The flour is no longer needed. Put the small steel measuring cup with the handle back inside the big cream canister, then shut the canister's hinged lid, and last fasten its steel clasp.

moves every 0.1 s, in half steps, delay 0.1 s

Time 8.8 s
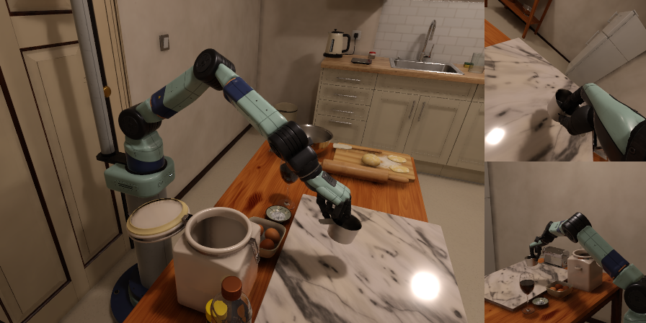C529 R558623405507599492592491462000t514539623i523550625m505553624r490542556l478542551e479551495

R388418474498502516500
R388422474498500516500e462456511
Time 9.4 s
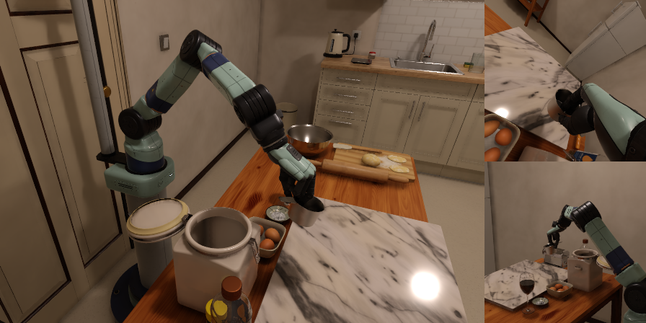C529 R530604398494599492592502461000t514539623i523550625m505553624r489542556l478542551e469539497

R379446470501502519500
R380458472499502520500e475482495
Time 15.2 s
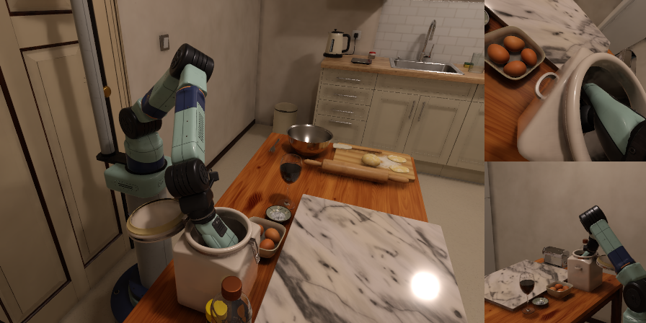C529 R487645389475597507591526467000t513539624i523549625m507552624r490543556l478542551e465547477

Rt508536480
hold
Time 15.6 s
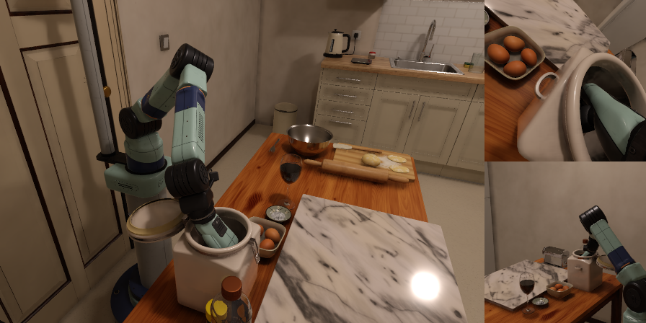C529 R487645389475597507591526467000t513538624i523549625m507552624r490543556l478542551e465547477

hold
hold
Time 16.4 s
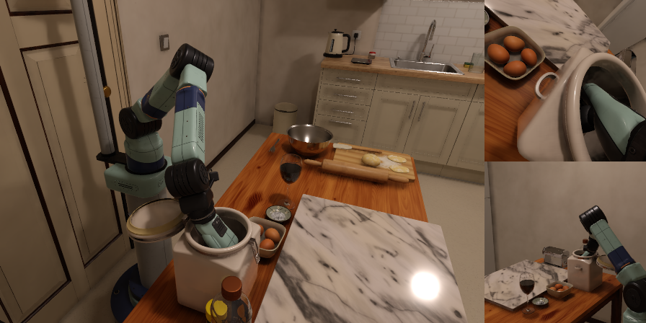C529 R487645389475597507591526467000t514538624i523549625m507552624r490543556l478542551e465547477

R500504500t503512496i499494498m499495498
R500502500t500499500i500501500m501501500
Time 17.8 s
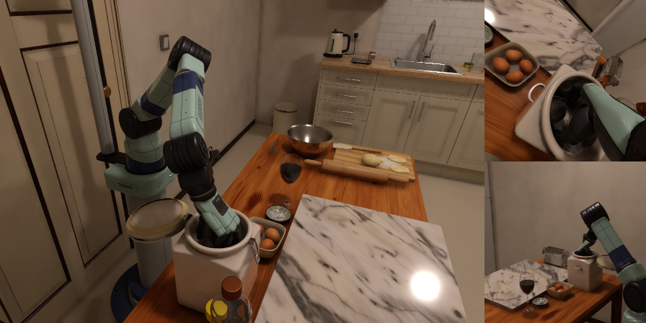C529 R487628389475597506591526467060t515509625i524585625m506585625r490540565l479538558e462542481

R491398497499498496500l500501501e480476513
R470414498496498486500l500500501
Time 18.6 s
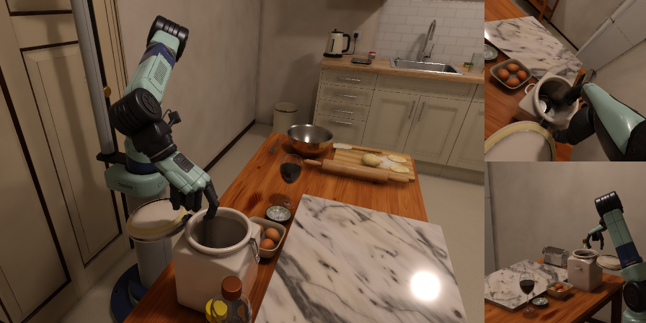C529 R473605388498600499595502469060t515509625i524585625m506585625r490540566l478539559e445529485

R386500499485492452500e431488472
R390508501485492452500
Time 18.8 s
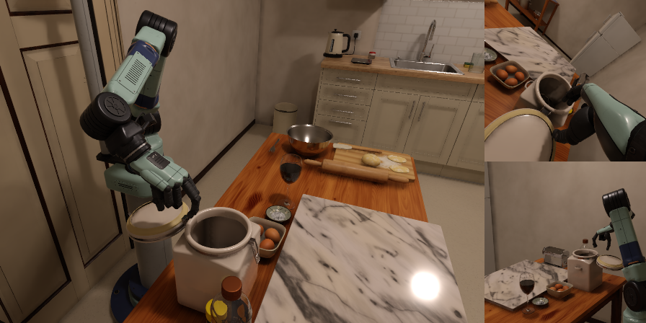C529 R464604387511599495595488471060t515509625i524585625m506585625r490540566l478539559e438527484

R393512502485494452500
R400518502485494450500
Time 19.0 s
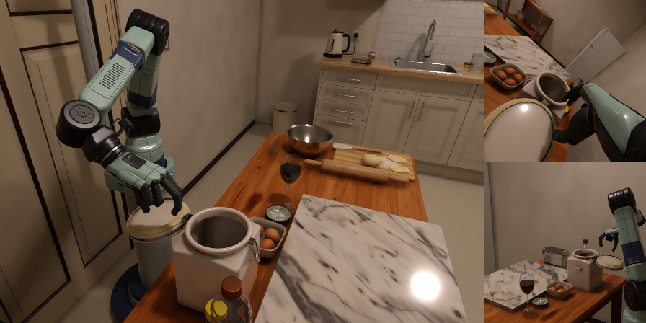C529 R456604387524597491593474474060t515509625i524585625m506585625r490540566l478539559e433526482

R406524503485494450500
R417532505487494451500
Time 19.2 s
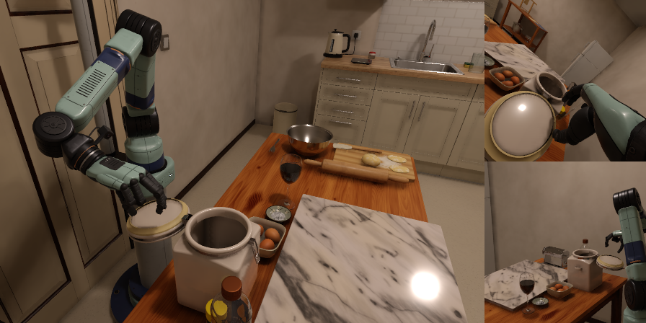C529 R448605387537592487589461477060t515509625i524585625m506585625r490540566l478539559e428527478

R426538508487494451500
R438544512488496450500
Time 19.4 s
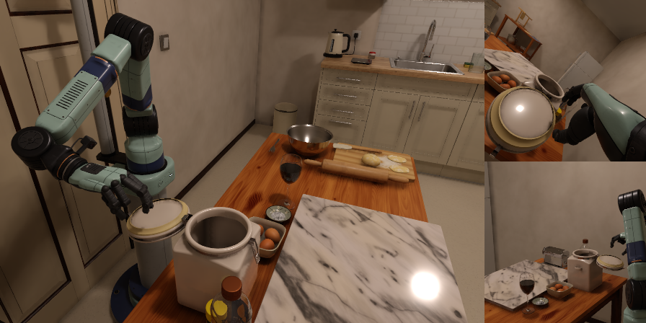C529 R441607388550585485583448480060t515509625i524585625m506585625r490540566l478539559e423529472

R450550515488496450500
R465558519488496450500e434558426
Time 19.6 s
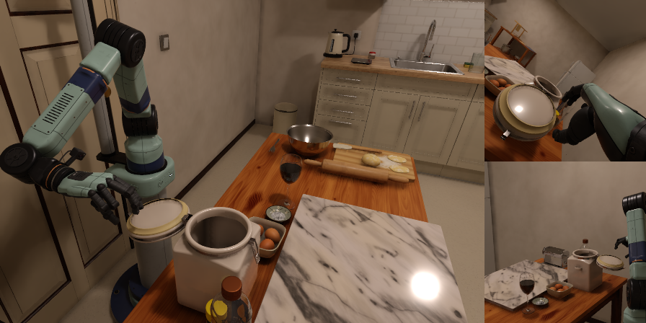C529 R436610388561577482575436484060t515509625i524585625m506585625r490540566l478539559e419533466

R478564522488496450500e420560431
R490568524489496452500e411564435
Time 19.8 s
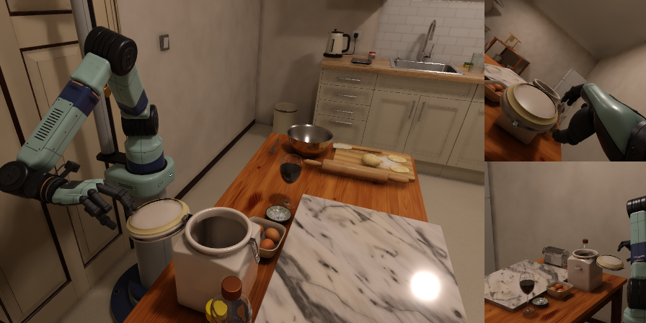C529 R433615390574565480564424487060t515509625i524585625m506585625r490540566l478539559e411539458

R497566524490498453500e412568441
R499556520492498462500e427560452
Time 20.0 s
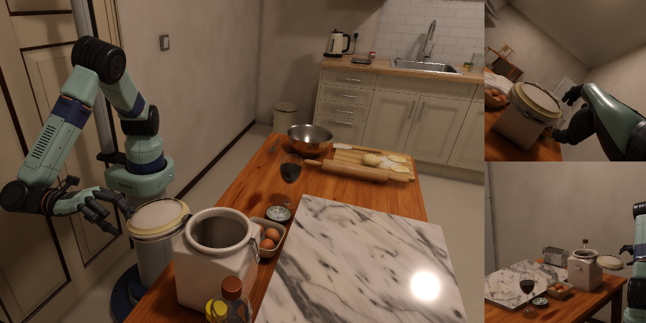C529 R432620392582553479553416491060t515509625i524585625m506585625r490540566l478539559e404545453

R500542514494498473500e443548466
R500524507497500485500
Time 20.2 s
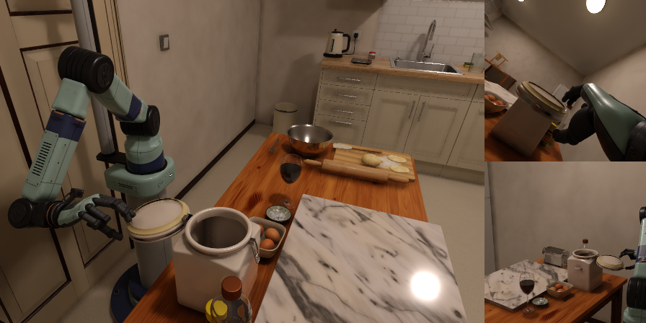C529 R432624394587544478543410493060t515509625i524585625m506585625r490540566l478539559e398549449

hold
R501504502501500497500
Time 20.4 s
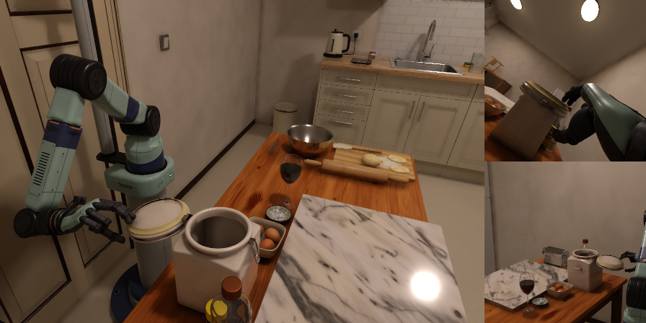C529 R433626394589540478539408494060t515509625i524585625m506585625r490540566l478539559e396551449

hold
hold
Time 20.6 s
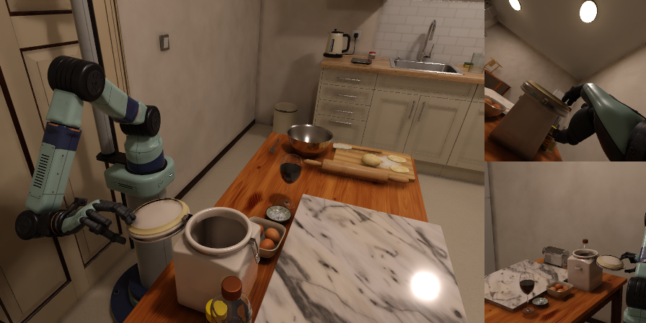C529 R433626394589539478539408494060t515509625i524585625m506585625r490540566l478539559e396551448

hold
R508498502e496496505
R517496503e491490508
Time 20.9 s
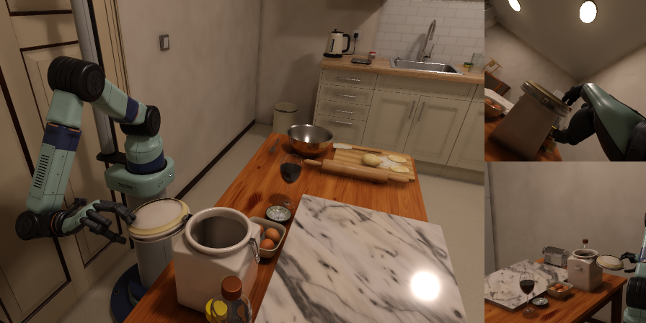C529 R433626394589539478539408494060t515509625i524585625m506585625r490540566l478539559e396551448

R529490507499498503500e487482516
R535482513e482474524
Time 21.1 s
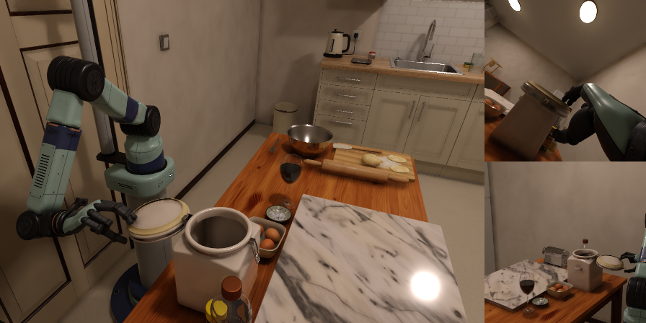C529 R434626394589539478539408494060t515509625i524585625m506585625r490540566l478539559e396551449

R531464513499492510500e484460537
R518444512498486518500e495446547
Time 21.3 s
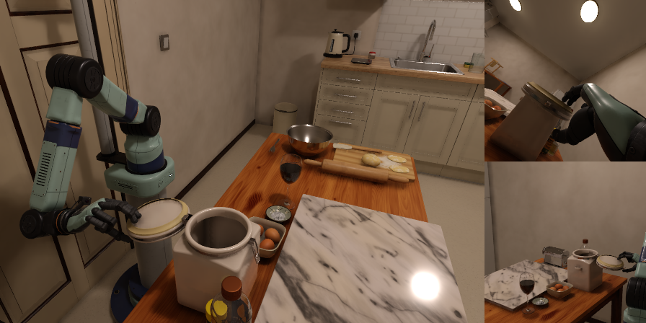C529 R436625395589540479539408494060t515509625i524585625m506585625r490540566l478539559e395549450

R507422510499478527500
R500406507498474533500
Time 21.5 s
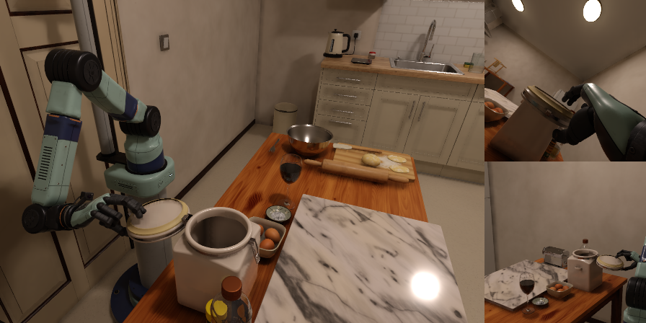C529 R439622396588543481543410495060t515509625i524585625m506585625r490540566l478539559e393545454

R505396504500470536500
R513394501500468539500
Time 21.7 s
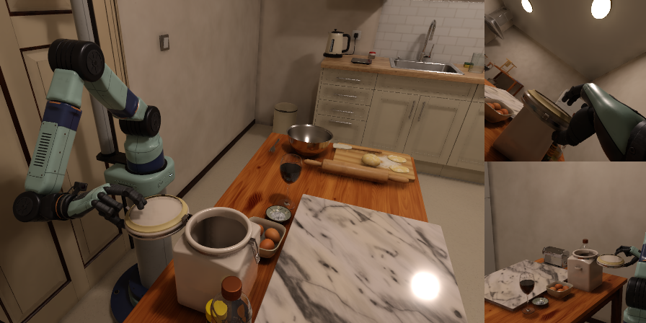C529 R438613397584552488553415500064t515506624i524585625m506585625r490540566l478539559e396537461

R525396498501468540500t500505500
R533398495502470542500t500506500
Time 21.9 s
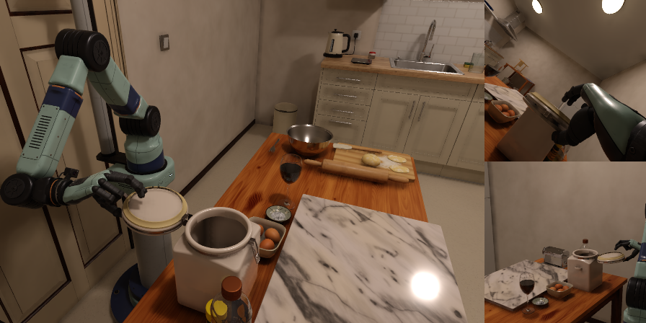C529 R439607398581559494559419504064t515506624i524585625m506585625r490540566l478539559e398535463

R544404490503474544500
R553412486504476545500t500506500
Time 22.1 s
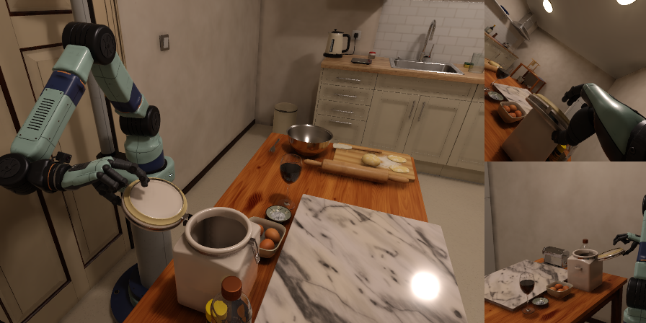C529 R441597398571570502569429510062t515507624i524585625m506585625r490540566l478539559e403530469

R561422483504480545500
R569430480504482545500
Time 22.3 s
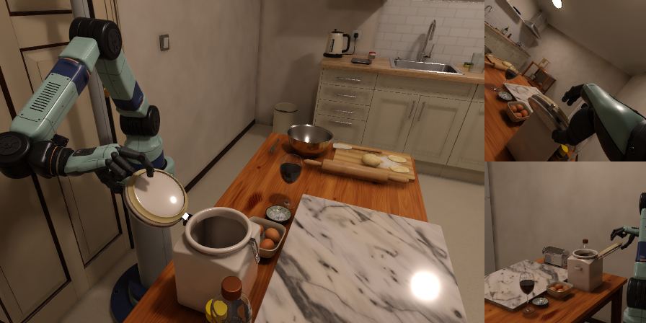C529 R445591397562578508577438514061t515509624i524585625m506585625r490540566l478539559e406529471

R572440478502486547500t499505500
R575452476501490548500
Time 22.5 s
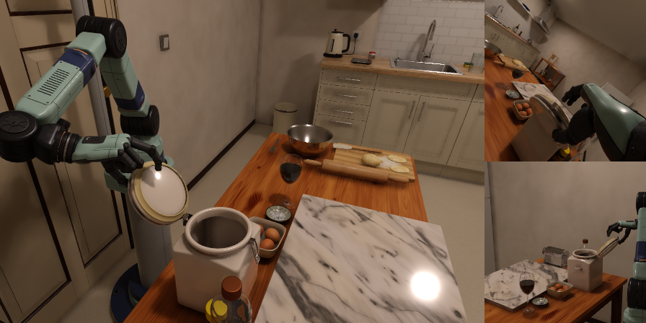C529 R449587396553584511582446517060t515509624i524585625m506585625r490540566l478539559e408528471

R577464475499494549500
R579472474497498550500
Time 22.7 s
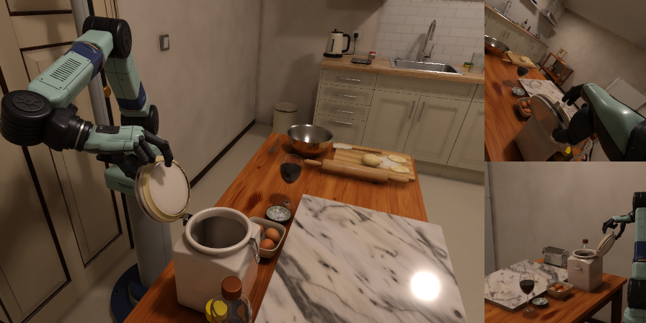C529 R456582393538591513589460520058t515511625i524585625m506585625r490540566l478539559e414529470

R579482474497500550500t500502499
R577490475496502551500t499501499
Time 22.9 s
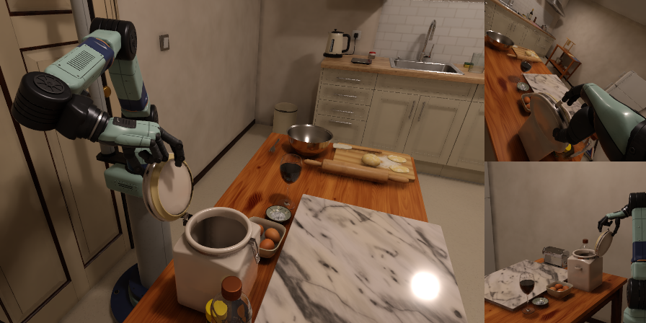C529 R460580392528595513593469521058t515512625i524585625m506585625r490540566l478539559e417530470

R574496474495504549500t499500500
R570502475492508549500t499499500
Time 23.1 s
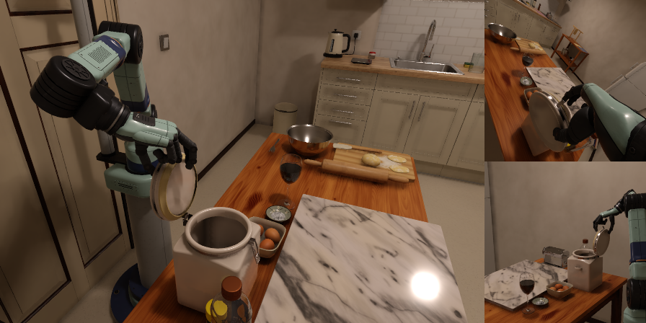C529 R467579389511599512597486521057t515512624i524585625m506585625r490540566l478539559e424533467

R565506475491512547500t499499500
R564510477488514547500t500498500
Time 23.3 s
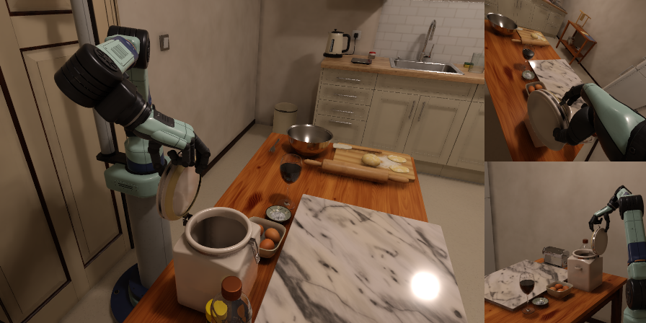C529 R472580387498599510598500519058t515512624i524585625m506585625r490540566l478539559e430536465

R563516479485514546500
R562522480485516546500
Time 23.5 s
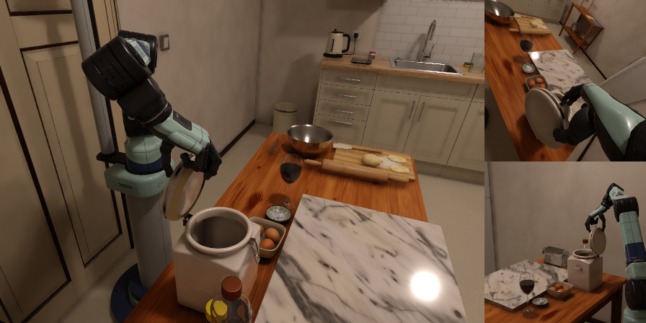C529 R475580385488599509598510516058t515511624i524585625m506585625r490540566l478539559e432537465

R559528484482516546500
R559534487481520544500t500499500
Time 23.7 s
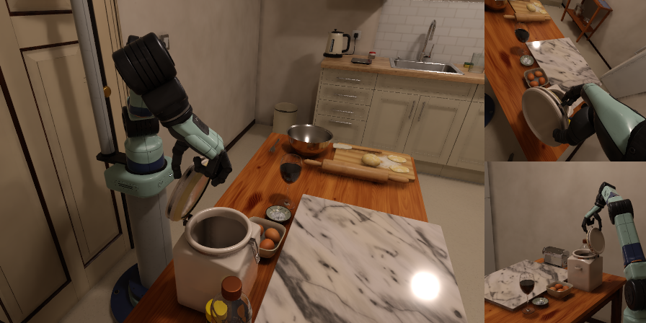C529 R480582384476597505597523511059t515510624i524585625m506585625r490540566l478539559e438540464

R559538492478518543500
R556544494477520542500i500499500
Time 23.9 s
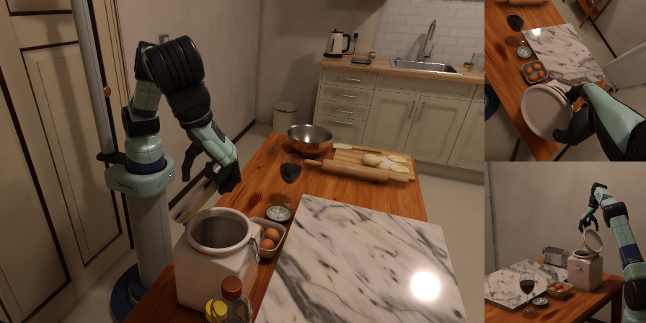C529 R484584382464593502593536505060t515510624i524585625m506585625r490540566l478539559e444544463

R554548495477518542500
R551554497477518542500i500498500
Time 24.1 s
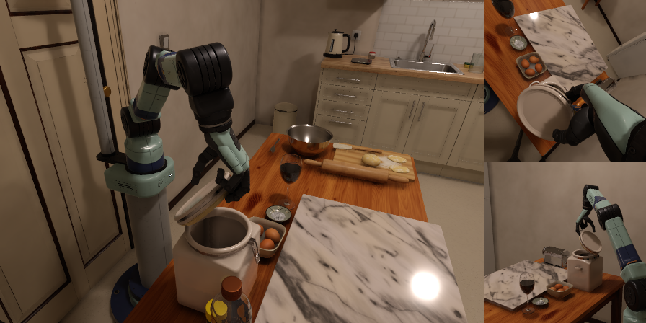C529 R488587382453588499588547497060t515510624i524585625m506585625r490540566l478539559e450547464

R547560498476518540500
R542562501475518538500
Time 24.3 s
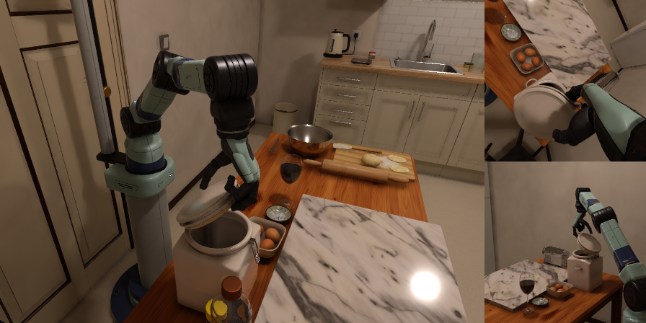C529 R493592381441581497580558488060t515509624i524585625m506585625r490540566l478539559e459552466

R537558502476516536500
R533554502475514531500i499498500
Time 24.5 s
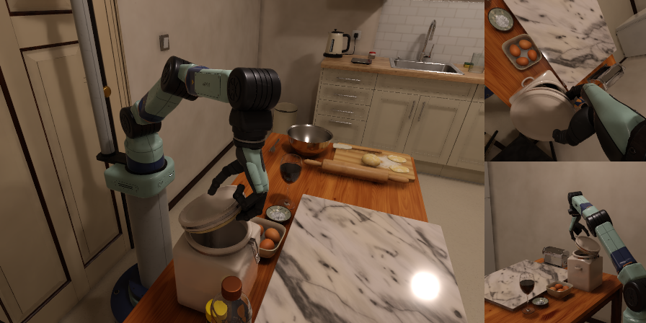C529 R495596381434575495575564482060t515509624i524585625m506585625r490540566l478539559e461554466

R531542503478512524500
R528530503478510517500i499497500e545528528
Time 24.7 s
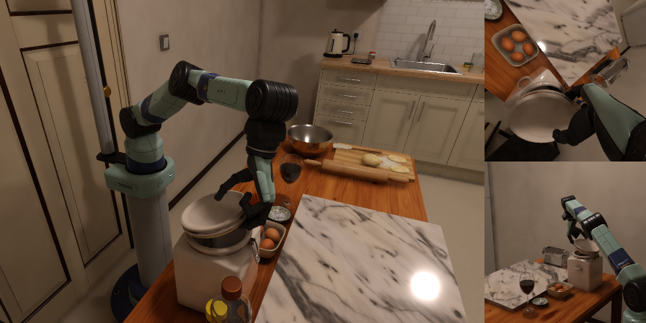C529 R498601381426567493566570472060t515509624i524585625m506585626r490540566l478539559e468559469

R526510502481510511500i500498500
R518494502483508507500
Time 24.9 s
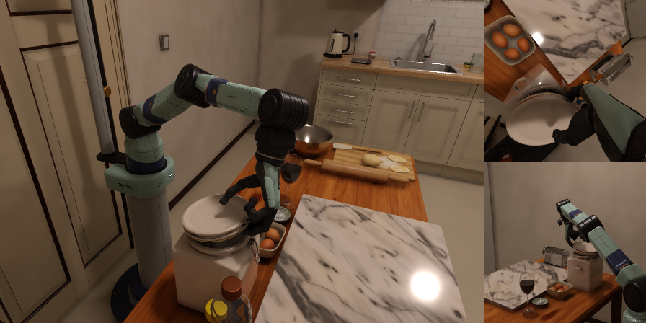C529 R500603381423563492562571468060t515509624i523584625m506586626r490540566l478539559e470560470

R513480501485506503500i501501500m500498499
R509474503486504500500m500497499
